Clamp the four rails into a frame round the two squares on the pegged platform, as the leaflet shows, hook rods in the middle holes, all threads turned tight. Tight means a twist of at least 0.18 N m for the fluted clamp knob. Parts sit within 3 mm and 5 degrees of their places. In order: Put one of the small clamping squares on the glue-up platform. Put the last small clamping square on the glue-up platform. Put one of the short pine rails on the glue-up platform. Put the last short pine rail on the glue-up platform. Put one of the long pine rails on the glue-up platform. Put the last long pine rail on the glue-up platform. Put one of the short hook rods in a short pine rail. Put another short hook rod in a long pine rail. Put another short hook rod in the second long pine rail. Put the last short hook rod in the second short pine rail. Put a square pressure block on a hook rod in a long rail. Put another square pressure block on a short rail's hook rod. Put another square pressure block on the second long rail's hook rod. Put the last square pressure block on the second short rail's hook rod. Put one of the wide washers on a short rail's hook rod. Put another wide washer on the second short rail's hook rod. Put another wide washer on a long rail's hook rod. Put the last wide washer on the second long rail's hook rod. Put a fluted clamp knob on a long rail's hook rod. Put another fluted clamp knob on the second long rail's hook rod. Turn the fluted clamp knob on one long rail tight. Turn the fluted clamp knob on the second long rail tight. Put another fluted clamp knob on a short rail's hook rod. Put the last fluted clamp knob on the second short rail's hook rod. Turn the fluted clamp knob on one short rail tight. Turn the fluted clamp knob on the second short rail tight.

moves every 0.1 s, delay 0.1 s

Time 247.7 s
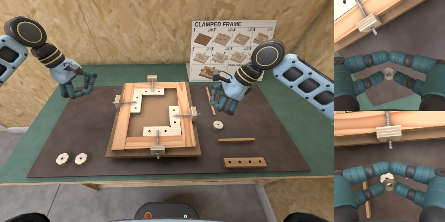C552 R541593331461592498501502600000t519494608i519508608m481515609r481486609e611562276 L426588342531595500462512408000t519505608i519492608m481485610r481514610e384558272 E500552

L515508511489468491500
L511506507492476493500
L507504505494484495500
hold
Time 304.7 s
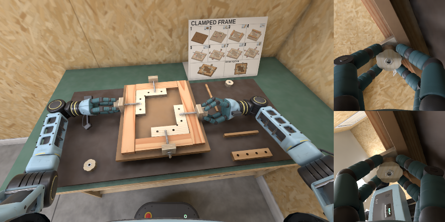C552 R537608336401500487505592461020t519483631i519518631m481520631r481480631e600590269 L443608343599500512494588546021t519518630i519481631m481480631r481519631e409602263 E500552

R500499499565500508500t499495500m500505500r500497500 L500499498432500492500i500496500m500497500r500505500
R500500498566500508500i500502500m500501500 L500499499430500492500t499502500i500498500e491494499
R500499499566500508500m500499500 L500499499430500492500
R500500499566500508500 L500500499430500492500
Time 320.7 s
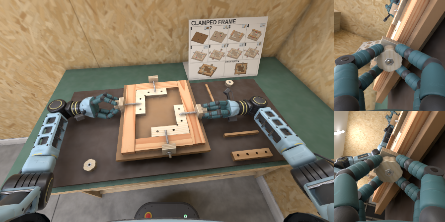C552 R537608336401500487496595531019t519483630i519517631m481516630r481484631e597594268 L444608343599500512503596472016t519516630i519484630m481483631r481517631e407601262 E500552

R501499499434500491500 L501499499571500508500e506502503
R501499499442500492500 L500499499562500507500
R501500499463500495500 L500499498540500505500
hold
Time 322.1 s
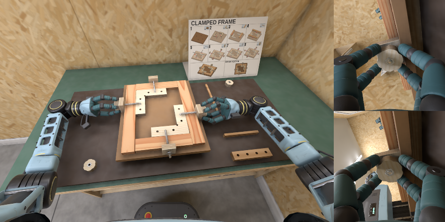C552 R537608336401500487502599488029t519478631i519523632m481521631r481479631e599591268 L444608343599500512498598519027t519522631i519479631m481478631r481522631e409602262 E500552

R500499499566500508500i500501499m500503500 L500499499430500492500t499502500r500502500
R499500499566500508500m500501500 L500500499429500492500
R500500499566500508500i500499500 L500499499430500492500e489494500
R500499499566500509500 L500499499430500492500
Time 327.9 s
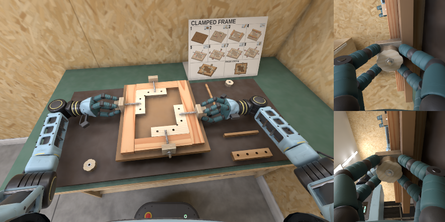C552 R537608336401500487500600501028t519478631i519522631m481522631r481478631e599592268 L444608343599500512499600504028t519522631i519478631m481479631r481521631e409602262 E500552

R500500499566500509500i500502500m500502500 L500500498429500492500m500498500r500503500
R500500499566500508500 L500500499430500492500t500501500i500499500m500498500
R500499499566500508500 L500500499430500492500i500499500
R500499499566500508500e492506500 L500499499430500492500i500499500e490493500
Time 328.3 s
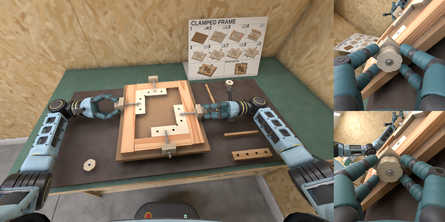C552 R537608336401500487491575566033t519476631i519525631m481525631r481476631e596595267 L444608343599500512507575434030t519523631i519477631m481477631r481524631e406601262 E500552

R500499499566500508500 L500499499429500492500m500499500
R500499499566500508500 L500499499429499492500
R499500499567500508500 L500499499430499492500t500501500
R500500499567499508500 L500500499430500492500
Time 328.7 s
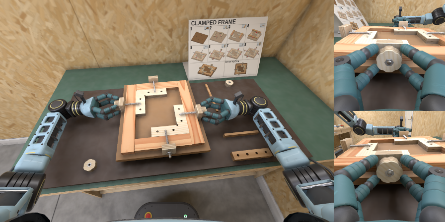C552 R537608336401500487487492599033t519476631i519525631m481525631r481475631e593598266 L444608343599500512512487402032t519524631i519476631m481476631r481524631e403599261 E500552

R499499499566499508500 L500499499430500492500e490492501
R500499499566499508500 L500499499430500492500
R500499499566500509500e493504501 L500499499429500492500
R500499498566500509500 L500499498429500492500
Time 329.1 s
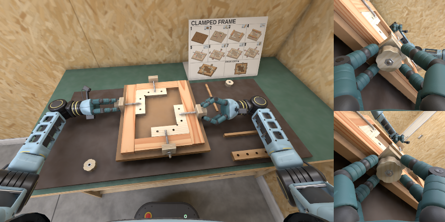C552 R537608336401500487491429569033t519476631i519525631m481525631r481475631e589600266 L444608343599500512507422438033t519525631i519476631m481476631r481524631e399596261 E500552

R500500499566500508500 L500499499430500493500
R500500499566500508500 L500499499430500493500
R500499499563500507500t500505500i500494500m500494500r500506500 L500499499434500493500t500495500i500506500m500506500r500494500e491489502
R500499499544500505500t500502500i500498499m500497499r500502499 L500500499453499495500t500489500i500510500m500510500
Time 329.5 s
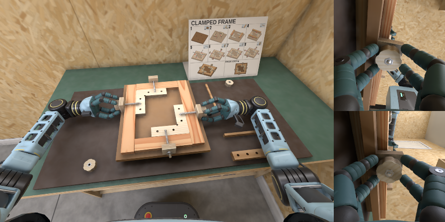C552 R537608336401500487502401486033t519476631i519524631m481525631r481476631e586602266 L444608343599500512497405530033t519525631i519476631m481476631r481524631e396593262 E500552

Rt500504499i500493498m500492498r500507498 Li500505500m500507500
R500499499507500501500t499504500i500495500m500495500r500504500 L501499499493500499500t500496500i500499500m500505500r500494500
Ri500497501r500503501 Lt500502500i500498500m500499500r500494500
Rt500498501i500502501m500502501r500498501 L501499498t500497499i500507498m500506498r500495498
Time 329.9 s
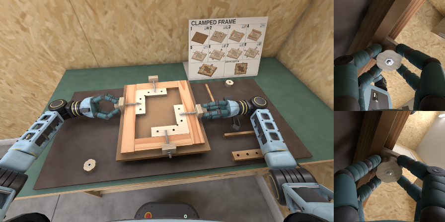C552 R537608336401500487505409458023t519480630i519519631m481519631r481480630e585603266 L444608343599500512493418557021t519517631i519480631m481481632r481518631e394591261 E500552

Rt500501500i500496499m500496499r500503499 Lt500493498i500513496m500512496r500493497
R500500498t500504498i500491497m500491497r500509497
R500500498496500500500t500508497i500488495m500488495r500512495 L500499499504500501500m500510497
R500500499477500497500i500490496m500490496r500511496 L500499499524500503500i500510497
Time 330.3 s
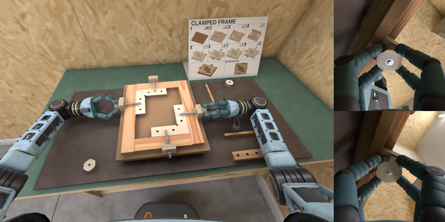C552 R537608336401500487505409458021t519481630i519518631m481517631r481482630e585603266 L445608343599500512493418557018t519517631i519482631m481483631r481517631e394591261 E500552

R501499499456500494500t500506498 L500499499547500505500m500508497
R501499499441500493500r500509497 L500499499563500507500t499493498m500509497r500492497
R501499499435500492500e510494501 L500499499569500508500t499492497i500511496m500510496r500491496
R501500499434500492500 L500499499571500508500i500513496m500511496r500489496
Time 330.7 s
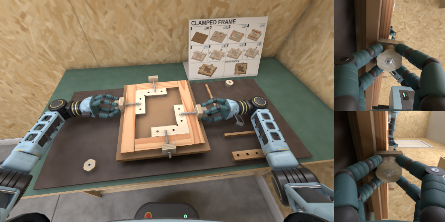C552 R537608336401500487499400509019t519482630i519517630m481517630r481483630e586602266 L445608343599500512500400505018t519517631i519483631m481484631r481517631e396593261 E500552

R501500499434500492500 L500499499571500508500t500491496i500514495m500512495
R501500499434500492500 L500499499571500508500t500492497e509507502
R501500499434500492500 L500499499571500508500
R501500498434500492500 L500499499571500508500
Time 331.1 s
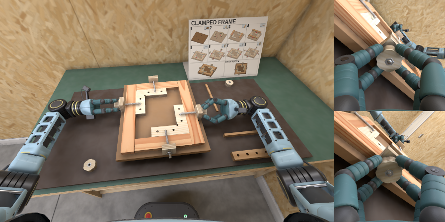C552 R536608336401500487489439578019t519482630i519517630m481517630r481483630e589600266 L445608343599501512509432427017t519516630i519483631m481484631r481517630e400596261 E500552

R501499498433500492500e511492501 L500499499571501507500
R501499499433500492500 L500499499571501508500t499494498i500511496m500509497r500491497
R501499499433500491500 L500499498571501508500i500510497m500508498r500493498
R501499499434500491500 L500499498571500508500t499495499m500507498
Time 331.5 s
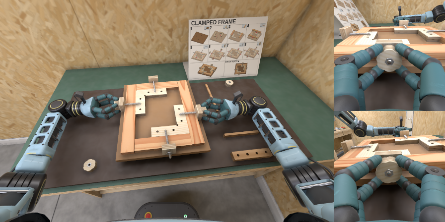C552 R536608335401500487487506599019t519482630i519517630m481517630r481483630e593598267 L445608343599500512512502401017t520516630i519483631m481484630r481517631e403599261 E500552

R501499499434500491500 L500499498571500508500t499494498i500511496m500508497r500491497e507503503
R501499499434501492500 L500499499571500508500t499493497i500513495m500509496r500490496
R501499499436501492500 L500499499568500508500t498493497i500514495m500510496r500488496
R501500499448500494500 L500499499555500506500
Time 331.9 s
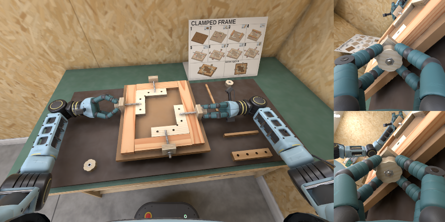C552 R536608335401500487493583556019t519482630i519516630m481517630r481483630e596595267 L445608343599500512507584446016t520515630i519483631m481486630r481518631e406601261 E500552

R500499499511500501500m500493498r500506498 L500499499489500499500r501487495
Li501514495m501508497r501487495
hold
Rt499504499i500490497r500509497 Li501512495m501511496r501489496
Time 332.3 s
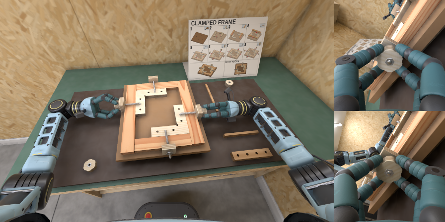C552 R536608335401500487493584554018t519483630i519517630m481515630r481483630e596595267 L445608343599500512506585448016t519516630i519484631m481484631r481516630e407601262 E500552

L500500499i501511496m501512496r501490497
R500499500500500500500 L500500499500500500500i501511496m501512496r501490497
R501499500496500500500 L500500499503500500500i501511496m501512496
R501499500491500500500 L499500500507500500500
R501499500488501499500 L499500500509500500500
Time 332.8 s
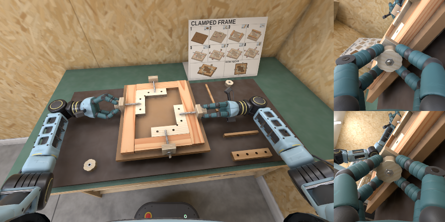C552 R536608336401500487493584554018t519483630i519517630m481515630r481483630e596595267 L445608343599500512506585448016t519517630i519484631m481484631r481516631e407601262 E500552

R501499500487501499500 L500500500510500501500
R501499500486500499500 L500500500511500501500i501512495m501511496r501489495
R501499500487500499500 L500500500511500501500
R501499500491500499500i501492497m501492497r501507497 L500500500512500501500
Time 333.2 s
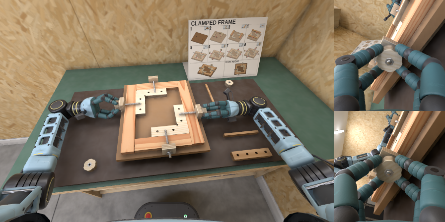C552 R537608336401500487494591540018t519482630i519516630m481516630r481484630e596595268 L445608343599500512505591458016t519516630i519483631m481484630r481517631e408602263 E500552

L499500500511500502500
L499500499508500501500
hold
hold
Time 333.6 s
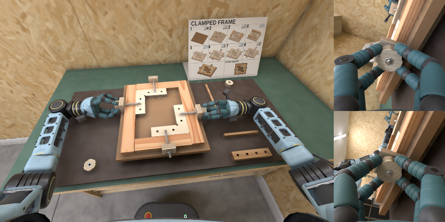C552 R536608336401499487495594534018t519482630i519516630m481517630r481484630e596595268 L445608344599500512504595469016t520515630i519482631m481486630r481517630e408602263 E500552

hold
R500499499500500500500 Lt498494498i501515494m501509496r501489496
Li501515494m501509496r501489496
Ri501493497m501490496 Li501515494m501509496r501489496
Li501515494m501509497r501489496
R500499499500500500500 Li501515494m501509497r501489496
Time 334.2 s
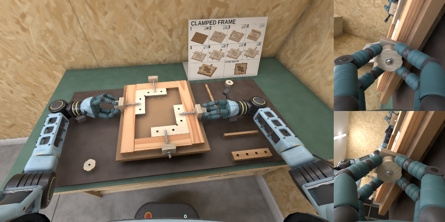C552 R536608336401500487495594535018t519482630i519516630m481516630r481484630e596595267 L444608343599499512504595470016t521514630i519482631m481486630r481517630e408602262 E500552

Li502515494m502509497r502489496
Li502515494m502509497r502489496
Lt497494498i502515494m502509497r502489496
Ri500494498m500492497r500507498 Lt499495498i502513495m502508497r502490497
Rt500502499i500497499m500496499r500503499 L500500499t499498499i501506498m501503499r501495499
Rt500499500i500501500m500501500r500499500 Lt500501500i500499500m500499500r500501500
Rt500497500i500503500m500503500r500497500 Lt499503500i500498500m500497500r500503500
Rt500495500i500504500m500504500r500495500 Lt499505500i500496500m500495500r500505500
Rt500493500i500508500m500507500r500492500 L500499499t499511500i500492499m500489500r500511500
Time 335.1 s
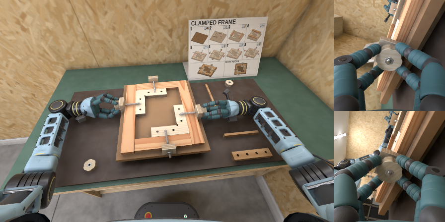C552 R537608336401500487495594535022t519480630i519518630m481519630r481481630e596595267 L444608343599500512504595470021t521517630i519479631m481484631r481518630e408602262 E500552

Rt500494501i500509501m500508501r500491501 Lt499512500i500491499m500487500
Rr500494501 Lt498509501i500495500r500505500
Ri500504501m500503501r500497501 Lt498503500i500499500m500496500
R502500499499500500500i500501500m500501500 L498499498t499499501
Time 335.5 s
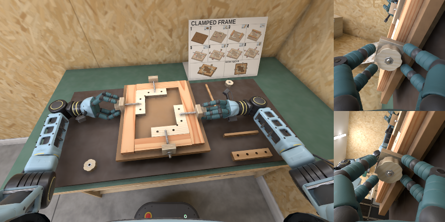C552 R536608336401499487495594535036t519474631i519526631m481526631r481474630e596595267 L444608343599499512504595471040t520528630i519472631m481473631r481527631e408602262 E500552

R505500500498500500500 L495499498m500502500
R510500500 L490499498
R514499501 L485498497
R516494501 L484493497r500500501
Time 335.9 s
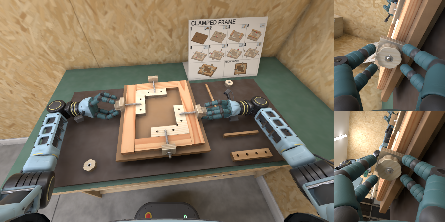C552 R539608336401499487495594533037t519473631i519527631m481527631r481473631e596594267 L442608343599499512504595471038t519527631i519473631m481473631r481527631e408601262 E500552

R516487501 L485485497
R512476500 L490474500501499502500
R507466499 L495465503502498504500t500497500i500502500m500502500r500498500
R503459497502500499500 L501462511505494511500t500494500i500504501m500504501r500494500
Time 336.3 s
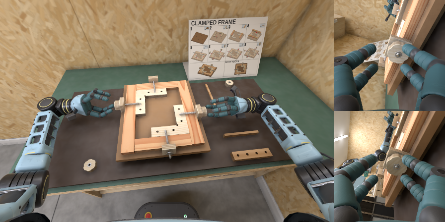C552 R544602337401499487495594533037t519473631i519527631m481527631r481473631e599592268 L437602343599501513503596471038t519527631i519473631m481473631r481527631e405600262 E500552

R500457495505499498500t500502500i500498500m500498500r500502500 L506465519508490518500
R499464491512497495500t500505500i500496500m500495500r500505500 L510472530511486527500t500494500i500505500m500504500r500494500
R497475486520495492500 L514480538513483534500t500494500i500506500m500506500r500494500
R495488482529492490500t500505500i500496500m500495500r500505500 L515488543514482539500t500494500i500506500m500506500r500494500
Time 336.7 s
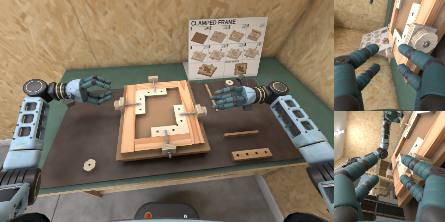C552 R544590335401503486498592539034t519475631i519526631m481525631r481474631e603589266 L439592349596518523487597478028t519521631i519476631m481477631r481522631e401597263 E500552

R494498477536490488500t500505500i500496500m500495500r500505500 L517494545514483542500t500494500i500506500m500505500r500494500
R493504475540486486500t500505500i500496500m500495500e511491493 L517500546513485544500t500494500i500506500m500505500r500494500
R493506473540484486500t500505500i500496500m500495500r500504500 L517505546511486546500t500494500i500506500m500506500r500494500
R492506474539480486500t500505500i500496500m500495500r500504500 L517511546509488547500t500494500i500506500r500494500
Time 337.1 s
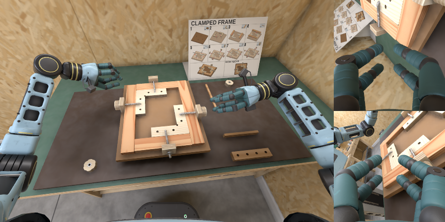C552 R542589327406528480503564576022t519482631i519520631m481519631r481480631e607586264 L445591368565559548439578486013t519513631i519484631m481483631r481514631e399589270 E500552

R492507474538478487500t500505500i500496500m500495500r500504500 L517515546507489547500t500494500i500506500m500505500r500494500
R492507474537475487500t500505500i500496500m500495500r500504500 L516518544504491545500t500494500i500506500m500506500r500494500
R492507473536473487500t500505500i500496500m500495500r500504500 L515519540502492542500i500506500m500506500r500494500
R492506473534471488500t500505500i500496500m500495500r500504500 L511516531501494534500i500506500m500506500
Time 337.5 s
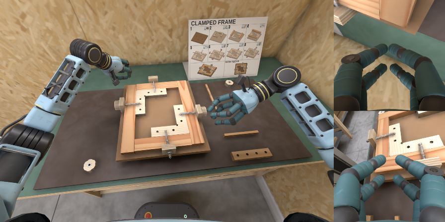C552 R539592318419553475486523596012t519488631i519516631m481513631r481485631e610584262 L450597385520580557409536481000t519506631i519490631m481490631r481508631e408580285 E500552

R492506473532469488500t500505500i500496500m500495500r500504500 L508512520501495524500i500503499r500499499
R491507473530467489500t500505500i500502500m500495500r500504500 L504507510500497514500t500496498i500506497m500505498r500494498
R490507473527465489500t500504500m500495500r500504500 Lr500495498
R490507473525463489500m500495500r500504500e496494514 Lr500494498
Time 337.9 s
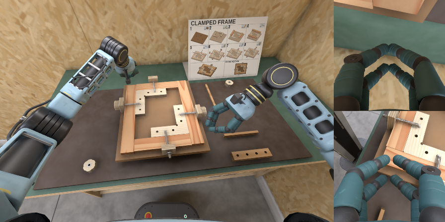C552 R536595308438574473450490586004t519494631i519514631m481508631r481489631e610582263 L452601392494582558403510476000t519505632i519492631m481493632r481506631e419574294 E500552

R490507473523461488500t500503499i500494499m500496499r500504499e498487517 Lt500496498i500506497m500505497
R491507473520460489500t500506497i500488497m500492496r500508496e499481520 Lr500494497
R491507473517459489500t500508496i500484495m500488494r500512494e498477523 Lm500505498
R491508473514458489500i500488496m500490495r500511495e495474527
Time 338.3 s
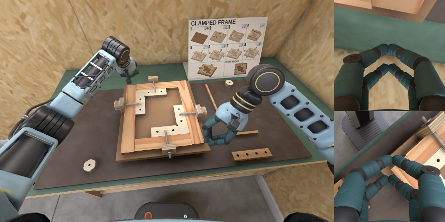C552 R534598299463589472415480549000t519498630i519510630m481504630r481492630e609578268 L452602392493582557403509476000t519504631i519492631m481492631r481505631e420574294 E500552

R491508473512457489500t500501500i500497500m500497499r500503499e490475529 Li500506498r500495498
R492507475509459489500i500498499m500498498e487479529 Lt500497499
R492506477507463490500i500498499m500498499e484481528
R494505482504472492500e485483523 Li500505498
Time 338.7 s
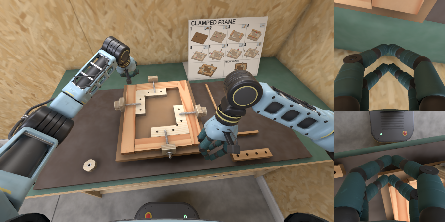C552 R532602290490596474401489497000t519497631i519510630m481505630r481492630e607570278 L452602392493582557403509476000t519505631i519492631m481492631r481505631e420574294 E500552

R496504488502480495500i500497499e488488516 Lm500505498
R498502493501489497500e493493509 L500499499t500497498r500496498
hold
hold
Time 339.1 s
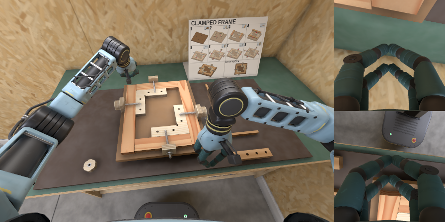C552 R531603286503597476404496474000t519497631i519510630m481505631r481492630e603565284 L452602392493582557403509476000t519505631i519492631m481492631r481505631e421574294 E500552

Lt500498499m500504498
hold
Rt500502499i500496499m500496499
R499500498 L500500499i500504498
R499501498m500496498e500497501 L500502499
R498504498m500496498e501496501 L500505499
R497507499499501500500e500495502 L500507499500501501500
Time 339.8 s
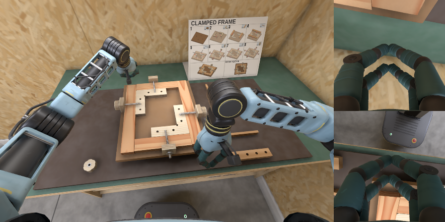C552 R530603286503597476404496474000t519497631i519510631m481505631r481492630e602564285 L452602392493582557403509476000t519505631i519492631m481492631r481505631e421574294 E500552

R497512499e499499501 L500512499
R497516499 L501516499
R498518499 L501519498
R499519500 L500519496
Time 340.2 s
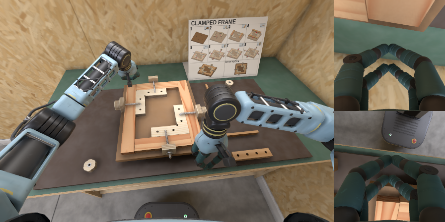C552 R529608286503597475403496474000t519497631i519510631m481505631r481492630e602564285 L452607392493582557403508477000t519505631i519492631m481492631r481505631e421575294 E500552

R500515503 L500515495
R500510505 L500509493r500497498
R503504509500498501500i500497499 L496504489501498498500t500498499
R508501513500494502500m500497499 L490501485501495496500m500503498
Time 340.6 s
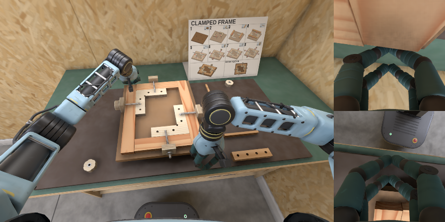C552 R529613287503597475403496474000t519497631i519510631m481505631r481492630e602566284 L452612391493582557403508477000t519505631i519492631m481492631r481505631e420578292 E500552

R519500522500488503500 L479500475499489493500i500503498
R531500534500481505500m500497498r500502499 L467502464496483489500t500499499
R540502552501474507500r500498501 L458506450491476485500
R544502568501468508500r500495502 L455511439485471482500t502501500i500511496m500507497r500493497
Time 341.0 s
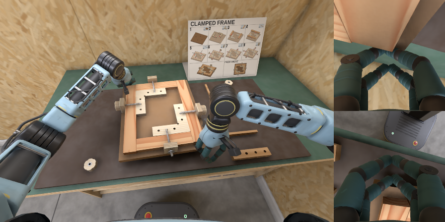C552 R537613295502597474409491459000t519497631i519510631m481510632r481499628e605565283 L444610384493582557409518463000t516500628i519487632m481492630r481505630e413582289 E500552

R540502578505464508500 L459511426480468481500t503502501i500515494m500508497
R532503582509462508500m500493497r500495502 L468511419476466481500r500492497
R521504584516461507500e490494513 L480511415473465484500i500516494
R511504585523461506500e488495514 L492510413470465486500t503502502e477501475
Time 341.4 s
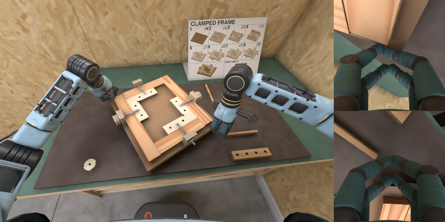C552 R551614320502598481436486424000t519497631i519510631m481509632r481498628e608562281 L429612359495593536438525426000t515497627i519485633m481493630r481505630e401586277 E500552

R500504585527460504500e486497516 L503509413469464489500t503503502i500515494m500507497r500493497e474490480
R489502584530459501500m500495498r500497501 L513508413468464492500t503502502i500516494m500508497r500492497e473482483
R478501580530459498500m500496498 L522507415470464496500i500515494e477480487
R469499575530460495500 L529506418472464499500e481479491
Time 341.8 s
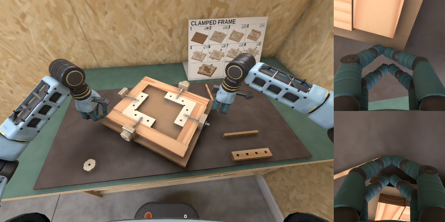C552 R554615350499599512477511403000t519497631i519510631m481506630r481492629e605561284 L428613329500600501481501402000t516498627i519487632m481492631r481504631e391583268 E500552

R464498565528464493500m500497499r500504499 L533505426477467502500e485480495
R463496553525469493500 L534503437483472503500e489482498
R469495537519477494500r500507498 L529502452489480503500e493486500
R477495522513484496500 L523502468494487502500e497491502
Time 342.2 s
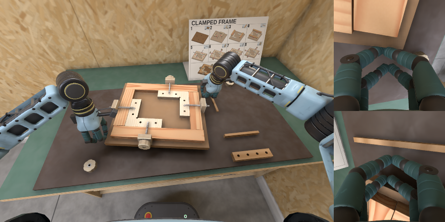C552 R545615373496592540516540410000t519497631i519510631m481504629r481489631e596561290 L438613305502598478520478405000t516498627i519487632m481492631r481504631e384575263 E500552

R486496510508491498500 L515502482e499495503
Rm500498499 L509502490498498500500e500497503
R497497499 L504502494e499496502
R501498498m500497499 L501502495499501499500e498494500
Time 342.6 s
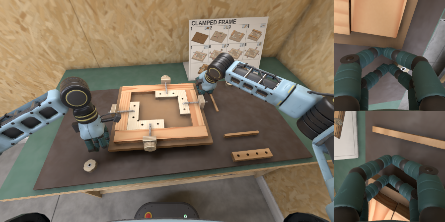C552 R541615378495588547526547415000t519497631i519510631m481505630r481492630e593562292 L441613299503597475529475408000t516496627i519487632m481492631r481504631e383571263 E500552

R503498498 L499502496i500515495r500492496
R504498499 L497501497
L498500498
R503500500 Lt501499500
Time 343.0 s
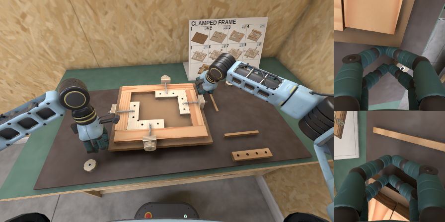C552 R542614378494588548527547416000t519497631i519510631m481505630r481492630e594562292 L440614299503597474528475408000t517500629i519490632m481492631r481504631e381569262 E500552

hold
hold
hold
R500497498 L500497499
R500493498 L500494499
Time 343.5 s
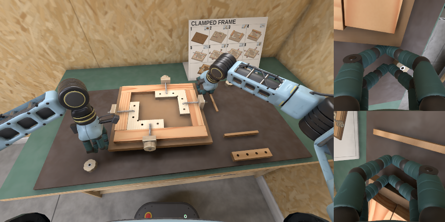C552 R542615378494588548527547416000t519497631i519510631m481505630r481492630e594562292 L439614299503597474528474408000t518501629i519490633m481492631r481504631e381569262 E500552

R501486498500501500500 L500488500t501500500i500509496m500505498r500495498
R504478496499504501500 L500481501501501500500t501501500i500508496r500496498
R509471490496510504500 L499477503502504499500t501507502i500502498m500499500r500503500e500490506
R516469482494517508500 L498476505504508499500t501518502i500490499m500488500r500515500e499487506
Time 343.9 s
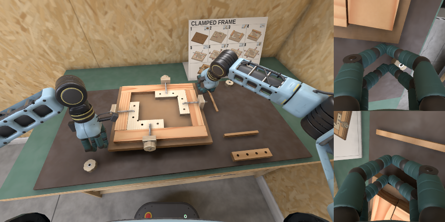C552 R543610378494588547525547416000t519497631i519510631m481505630r481492630e594560292 L439610299503597475528475407000t518501629i519490632m481492631r481504631e381568263 E500552

R524470473491526512500 L497481509506512498500t500524501i500482499m500481500r500522500e498488504
R530473466488534514500 L496487512508515498500t500520500m500482500r500520500e500493503
R533476462486540515500 L496492515508517498500e500494503
R535478460485542514500 L495495516509519498500t500504500m500495500e500497501
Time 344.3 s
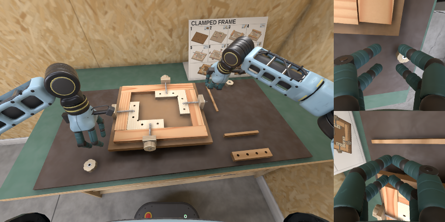C552 R548601371495591542501542409000t519497631i519510631m481505630r481492630e601557288 L438604302503598479518479404024t518521631i519480632m481480631r481519631e380564264 E500552

R535479459485543513500 L495496516509520499500r500502500
R536478459486544512500 L495496515509519499500
R536478459486545510500 L495496514509517499500
R536478459486545508500 L496497512508515500500
